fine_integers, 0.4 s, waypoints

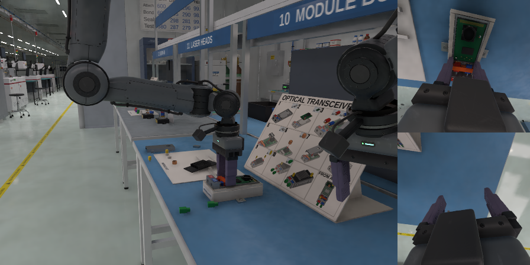R 258 -260 146, 26 -3 -97, 3 -100 4, 94. L 313 144 48, 0 -1 -100, -31 -95 1, 48. Base. Camera -209 -427 341, 58 78 -21, 80 -60 0
25766,-25963,14595,30758,625,4041,9400,31288,14405,4798,30929,-4983,48,4834,0,0,0

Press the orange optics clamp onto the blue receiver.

25775,-26010,14633,30754,623,4047,9400,31281,14406,4799,30929,-4983,48,6332,-11,6,4
